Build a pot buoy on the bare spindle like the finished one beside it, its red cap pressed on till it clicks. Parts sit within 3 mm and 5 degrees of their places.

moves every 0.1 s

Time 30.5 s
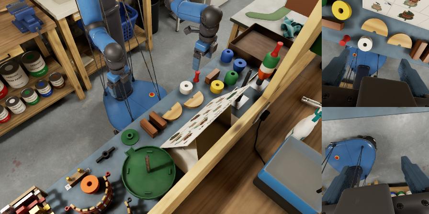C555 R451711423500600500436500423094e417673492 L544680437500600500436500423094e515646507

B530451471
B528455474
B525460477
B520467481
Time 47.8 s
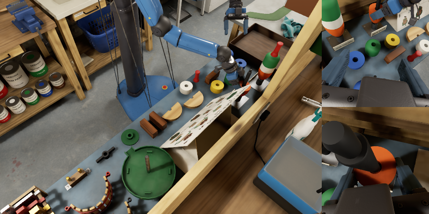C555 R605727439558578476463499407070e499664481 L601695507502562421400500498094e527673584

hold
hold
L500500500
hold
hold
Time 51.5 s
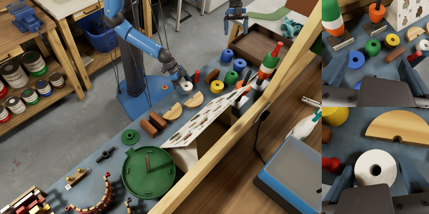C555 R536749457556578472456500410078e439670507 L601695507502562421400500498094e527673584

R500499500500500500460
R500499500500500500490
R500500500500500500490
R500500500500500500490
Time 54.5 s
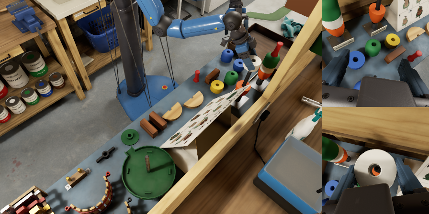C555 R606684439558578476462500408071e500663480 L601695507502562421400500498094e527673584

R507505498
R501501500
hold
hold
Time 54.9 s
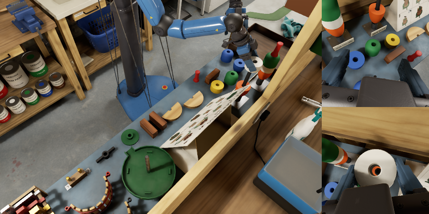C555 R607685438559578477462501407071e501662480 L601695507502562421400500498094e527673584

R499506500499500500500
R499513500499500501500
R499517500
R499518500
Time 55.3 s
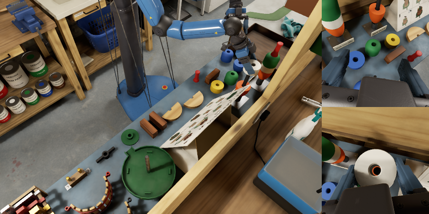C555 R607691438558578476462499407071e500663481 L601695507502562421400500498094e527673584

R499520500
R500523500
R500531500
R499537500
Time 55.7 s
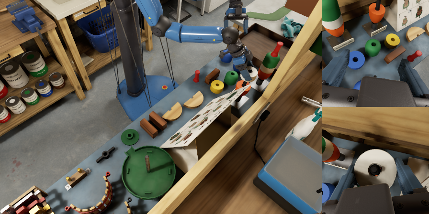C555 R606703438558578476462499407071e499664481 L601695507502562421400500498094e527673584

R499538500
R500534500
R500525500
R499515500500500500523
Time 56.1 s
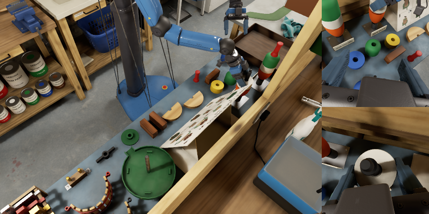C555 R606716438558578476462499407071e498664481 L601695507502562421400500498094e527673584

R499507500
R500503500
hold
hold
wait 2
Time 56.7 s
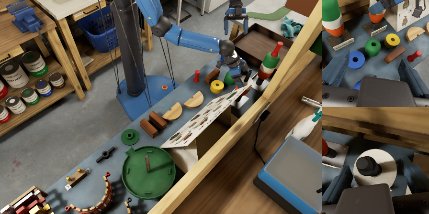C555 R606718438558578476462499407094e498664481 L601695507502562421400500498094e527673584

hold
R492499503
R483498507
R474498513501499500500
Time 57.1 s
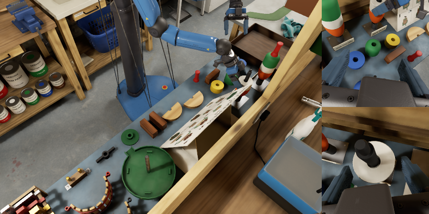C555 R602718440558578476463500407094e495666483 L601695507502562421400500498094e527673584

R468500519501498500500
R472507529501494502500
R483513539501489504500
R495518543501486505500
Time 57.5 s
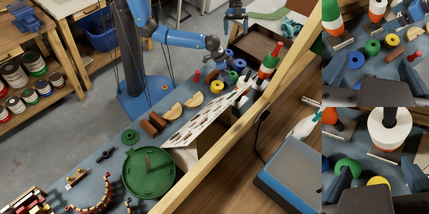C555 R592721452557580483471500404094e483670488 L601695507502562421400500498094e527673584

R504521543501485506500
R506521541501486506500
R505518536501487506500
R503512527501490504500
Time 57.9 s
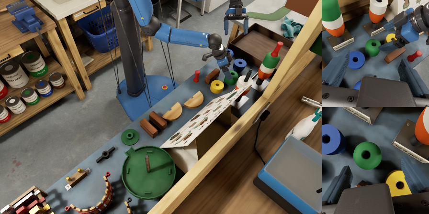C555 R594730471552586496494499400094e486670490 L601695507502562421400500498094e527673584

R501507518501494503500
R500504509501497501500
hold
hold
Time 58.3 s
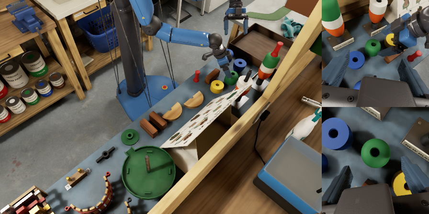C555 R594732475551586499498500400094e487669491 L601695507502562421400500498094e527673584

hold
R504508499
R510517499499500501500
R515523500
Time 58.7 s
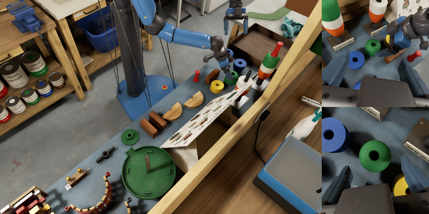C555 R596735474550587499498500400094e490668490 L601695507502562421400500498094e527673584

R516527500
R514525500
R511518500500500500460
R506509500500500500460
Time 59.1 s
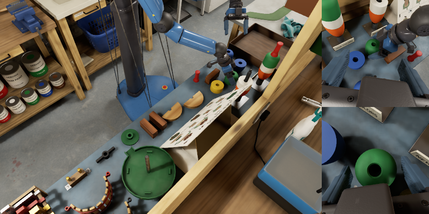C555 R603747474550587499498499400094e501664488 L601695507502562421400500498094e527673584

R501503500500500500460
hold
hold
R500500500500500500460
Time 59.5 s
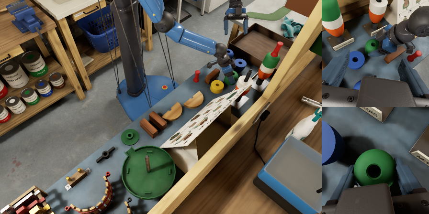C555 R603747474550587499498499400070e502663488 L601695507502562421400500498094e527673584

R500500500500500500460
R500500500500500500490
R500500500500500500490
R500500500500500500490
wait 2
R500491500
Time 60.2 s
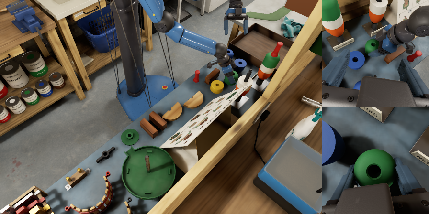C555 R603747474549587499498500400069e502663488 L601695507502562421400500498094e527673584

R500480500
R500467499
R500456499
R500450496500502500500
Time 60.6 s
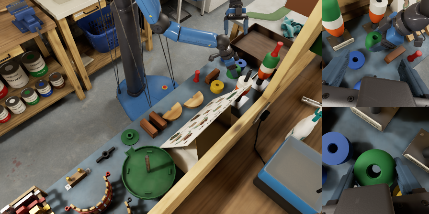C555 R603733474550587499498500400069e497666489 L601695507502562421400500498094e527673584

R501449493500503500500
R501450489500504500500
R502450485500505500500
R503451481500507500500
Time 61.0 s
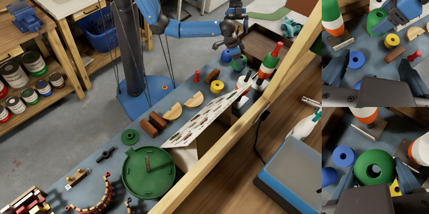C555 R603708468550587495491500400069e496666488 L601695507502562421400500498094e527673584

R503452479500508500500
R503453476500509500500
R503454474500509500500
R503456472500510500500
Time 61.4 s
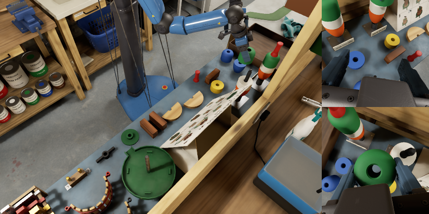C555 R604690459549587490479500402069e502663485 L601695507502562421400500498094e527673584

R503461469500510500500
R503479464500510500500
R503498461500509500500
R502509469500506500500
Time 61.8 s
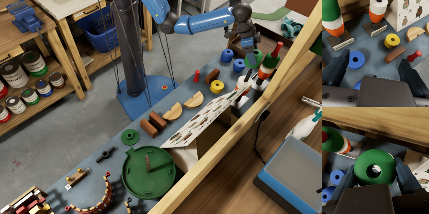C555 R606681442546587482464500407069e508658479 L601695507502562421400500498094e527673584

R502510480500503500500
R501507491
hold
hold
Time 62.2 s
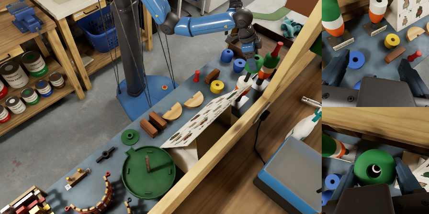C555 R606684438546587482463500407069e508657477 L601695507502562421400500498094e527673584

hold
R499506501
R499513501
R499516501
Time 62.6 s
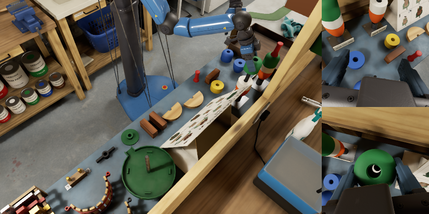C555 R606687439546587482463500407069e508658478 L601695507502562421400500498094e527673584

R500517500
R500520500
R499522501
R499527501
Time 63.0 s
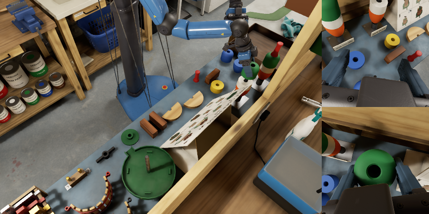C555 R606697439546587482463500407069e506659478 L601695507502562421400500498094e527673584

R500530500
R500524500
R500515500500500500525
R500507500
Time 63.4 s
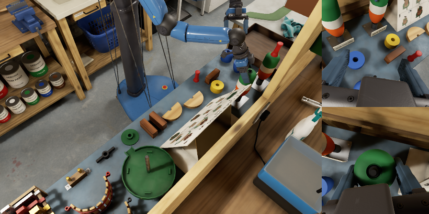C555 R606706439546587481463500407069e505660479 L601695507502562421400500498094e527673584

R499502500
hold
R500501500
hold
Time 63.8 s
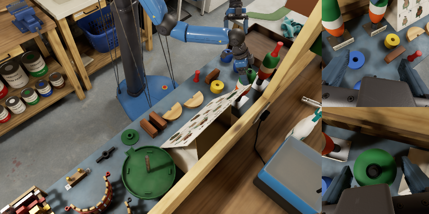C555 R606707439546587481463500407094e505660479 L601695507502562421400500498094e527673584

hold
hold
hold
R492499503
R483498507
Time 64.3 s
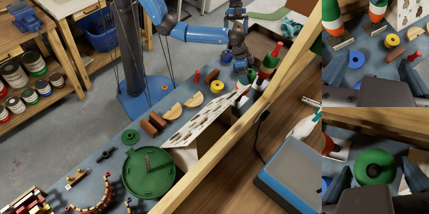C555 R605706439546587482463500407094e503661479 L601695507502562421400500498094e527673584

R472499512
R464500516
R459505520499499499500
R459510522499498498466
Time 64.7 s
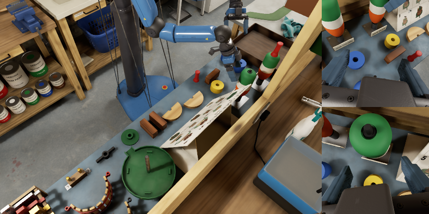C555 R590707446547586481463500407094e489668485 L601695507502562421400500498094e527673584

R461515524499496498500
R463519525499495498500
R464521525500495498500
R464521525500496498500
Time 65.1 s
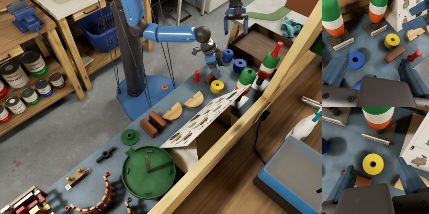C555 R573715457551585483469500405071e469673493 L601695507502562421400500498094e527673584

R464521525499496497500
R464521526499495497500
R464521525500495498500
R464521524500496498500
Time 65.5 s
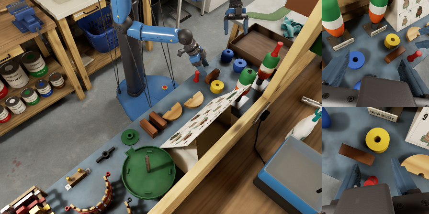C555 R558724468555583486476500403060e449673499 L601695507502562421400500498094e527673584

R466520522499497498500
R469518520499497498500
R476514515500497499500
R485509509
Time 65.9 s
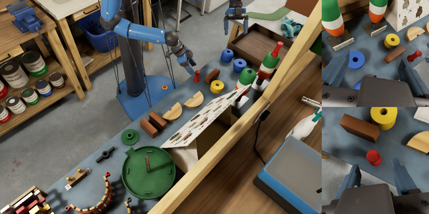C555 R545731476557581488480499402060e434669502 L601695507502562421400500498094e527673584

R493505504
hold
hold
R501499500
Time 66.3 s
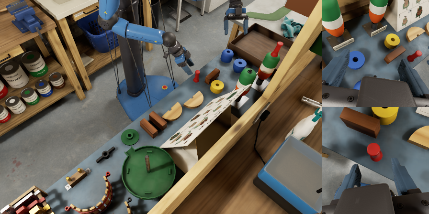C555 R542733478557581488481500402060e432669502 L601695507502562421400500498094e527673584

R501500500500500499500
R504505500
R507510499501500500500
R512515498
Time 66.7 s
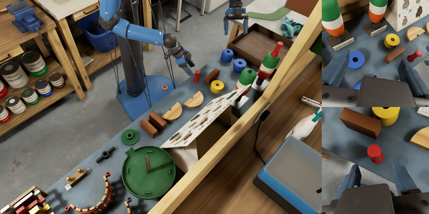C555 R544735478558581489481500402060e434670502 L601695507502562421400500498094e527673584

R515520497
R516522497
R515520497
R512516498
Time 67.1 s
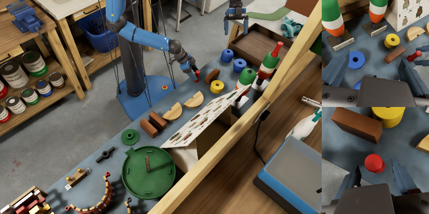C555 R551745476558581489480501402060e443672500 L601695507502562421400500498094e527673584

R508511499500500500460
R504506499500500500460
R502502499500500500460
hold
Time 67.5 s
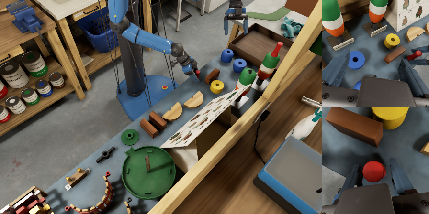C555 R553748476558581489480501402046e446672499 L601695507502562421400500498094e527673584

R500500500500500500460
R499500501500500500469
hold
R500500500
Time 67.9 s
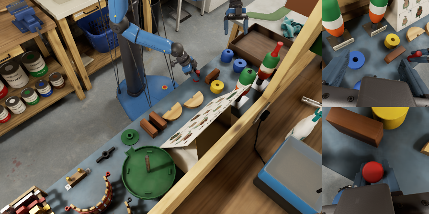C555 R553748476558581489481501402025e446672499 L601695507502562421400500498094e527673584

hold
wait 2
R500492500499500500500
R500481499
R504470497
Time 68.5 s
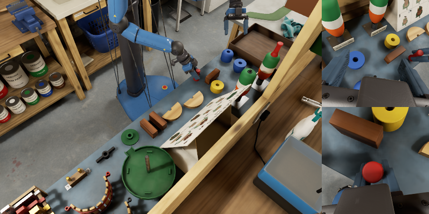C555 R553744476558581488481500402025e445672499 L601695507502562421400500498094e527673584

R509461494
R516459490500501500500
R523460485500503500500
R527462482500503500500
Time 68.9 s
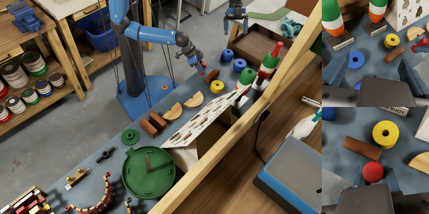C555 R560727471558581487479500402025e449673499 L601695507502562421400500498094e527673584

R528463480500503500500
R529464480500503500500
R528463481500503500500
R528463481500503500500
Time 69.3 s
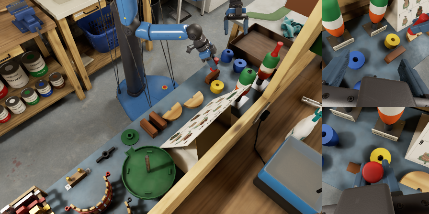C555 R572711462557581485474500403025e463673495 L601695507502562421400500498094e527673584

R528463481
R528463481499503500500
R528463481500503500500
R528464481500503500500
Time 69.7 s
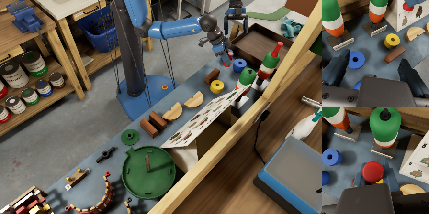C555 R585694454556581483471500404025e480671489 L601695507502562421400500498094e527673584

R528464481500503500500
R529464481500503500500
R529469480500503500500
R529488479499503500500
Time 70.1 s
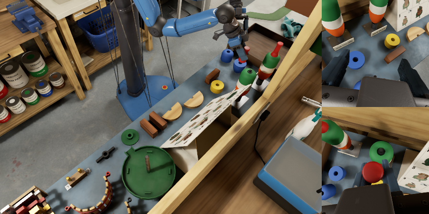C555 R596681446556581480467500406025e497665482 L601695507502562421400500498094e527673584

R528507480499503499500
R520515486500502499500
R511514493
R504508498500501500500
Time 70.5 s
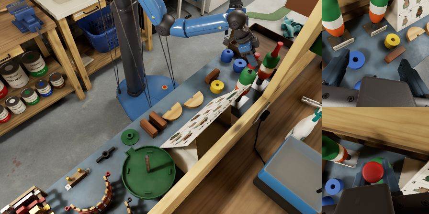C555 R606683439555581478463500407025e503661479 L601695507502562421400500498094e527673584

R500503500
hold
hold
R500503499
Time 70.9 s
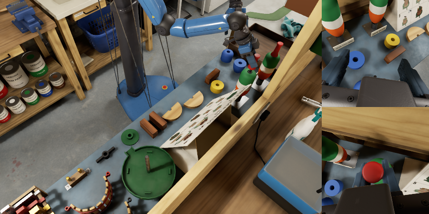C555 R607685439555581478463500407025e504661479 L601695507502562421400500498094e527673584

R501507499
R500510499
R500512500
R500513500
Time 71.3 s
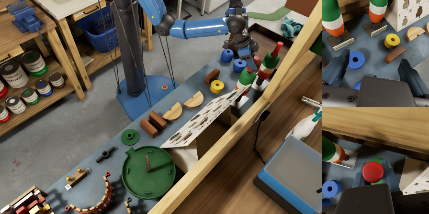C555 R607689438555581478463500407025e503661479 L601695507502562421400500498094e527673584

R500513500
R500514500
R499517500
R499523500
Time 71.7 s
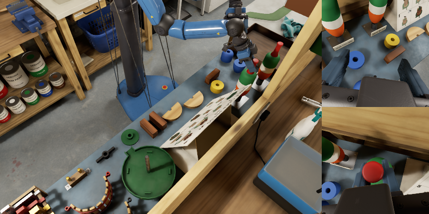C555 R608692438556580477463500407026e502661480 L601695507502562421400500498094e527673584

R500527499
R499528499
hold
R499523498
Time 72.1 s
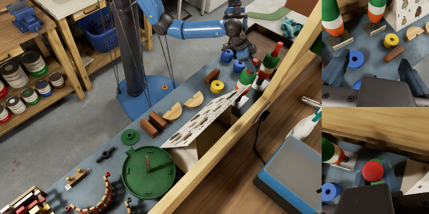C555 R608692439558578476463499407025e502662480 L600695508502561421400501498094e527673584

R498517499502500504500
R498510499
R498503500
R498499500
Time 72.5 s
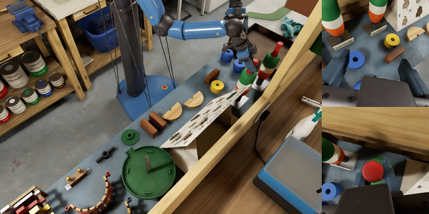C555 R608692438557579477463500407025e502662480 L601695507502562421400500498094e527673584

R498495500
hold
hold
hold
